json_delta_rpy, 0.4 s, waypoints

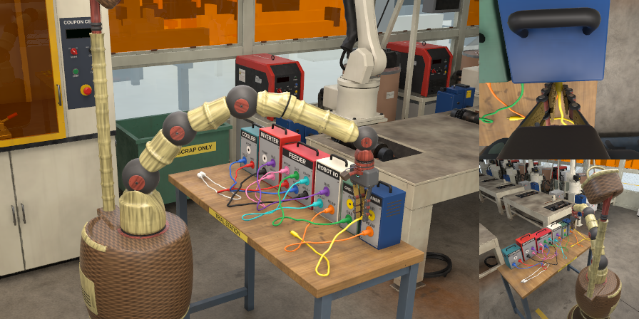R 665 -429 125, 7 0 -100, 0 -100 0, 14. Base. Camera -619 -1742 958, 49 81 -34, 86 -51 1

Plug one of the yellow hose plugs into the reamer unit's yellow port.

{"arm": {"position": {"x": 20.1, "y": -1.5, "z": 5.4}, "rotation": {"roll": -0.5, "pitch": -1.7, "yaw": 0.1}, "grip": 0.00}, "base": {"forward": -0.1, "left": 0.0, "turn_left": 0.0}}
